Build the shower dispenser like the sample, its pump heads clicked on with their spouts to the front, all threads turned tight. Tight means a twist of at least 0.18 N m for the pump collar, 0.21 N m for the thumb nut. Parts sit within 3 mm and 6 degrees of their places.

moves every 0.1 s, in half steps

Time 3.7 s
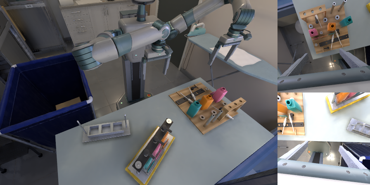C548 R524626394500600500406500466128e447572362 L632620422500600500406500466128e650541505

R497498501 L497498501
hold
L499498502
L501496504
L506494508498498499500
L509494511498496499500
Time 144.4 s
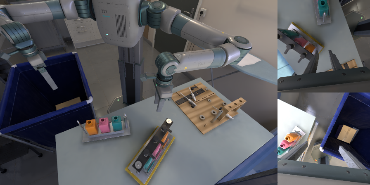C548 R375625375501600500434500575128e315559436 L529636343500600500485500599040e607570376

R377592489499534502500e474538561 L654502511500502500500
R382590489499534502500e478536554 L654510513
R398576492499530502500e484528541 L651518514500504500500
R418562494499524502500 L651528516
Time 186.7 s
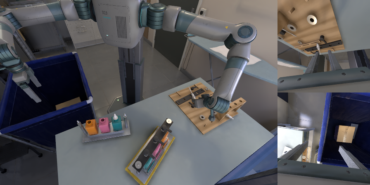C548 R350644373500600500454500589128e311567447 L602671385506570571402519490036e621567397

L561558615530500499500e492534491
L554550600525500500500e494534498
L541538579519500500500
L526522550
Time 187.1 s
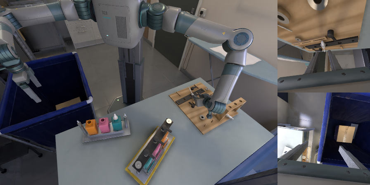C548 R350644372500600500454500589128e311567447 L611680402506558581402520493036e620572396

hold
hold
L501500504
hold
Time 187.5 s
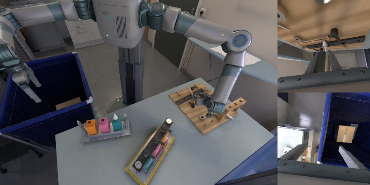C548 R350644372500600500454500589128e311567447 L613681405506557582402520493036e620573396

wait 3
L497498503
L495498503
hold
hold
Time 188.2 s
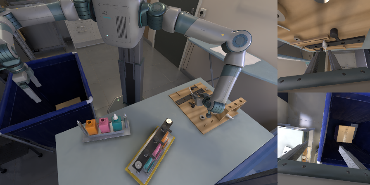C548 R350644372500600500454500589128e311567447 L612682405506557582402521493036e620573396

hold
hold
L499510504
L499524504503500499500
L499540504
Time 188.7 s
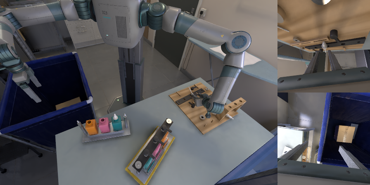C548 R350644373500600500454500589128e311567447 L612684405506556582402521493036e620574396

L499546502
L499544502
L499536502
hold
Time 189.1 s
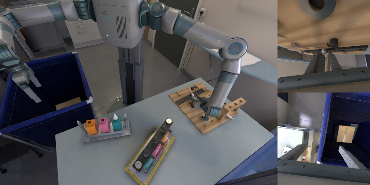C548 R350644372500600500454500589128e311567447 L612691405506556583402521493036e616579391

L499510504
hold
L499500502498500499473
hold
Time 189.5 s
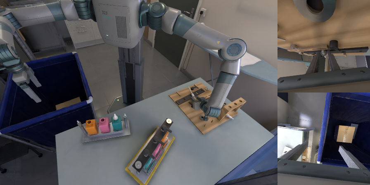C548 R350644373500600500454500589128e311567447 L612692405506556583403521493016e616580391

hold
hold
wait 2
L496472499
L490448492497502501500
